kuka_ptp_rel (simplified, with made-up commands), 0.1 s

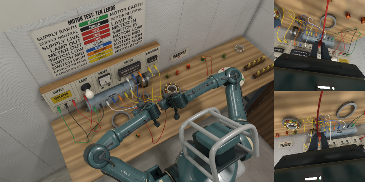R joints 114 28 -94 120 78 -84 87, 440 -44 234, 57 6 -82, -11 99 0, 12. L joints 133 36 -105 122 90 -80 88, 437 109 281, 58 3 -81, -6 100 0, 12. Torso joints 366. Base. Camera -56 379 1288, 49 -27 -83, -48 -87 -1

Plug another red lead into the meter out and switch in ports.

R: PTP_REL {A1 0.67, A2 -0.23, A3 1.30, A4 -3.39, A5 1.25, A6 -0.42, A7 -1.77}
R: GRIP(0.2)
L: PTP_REL {A1 -0.63, A2 1.73, A3 0.02, A4 -1.74, A5 -0.50, A6 0.92, A7 -2.85}
L: GRIP(0.0)
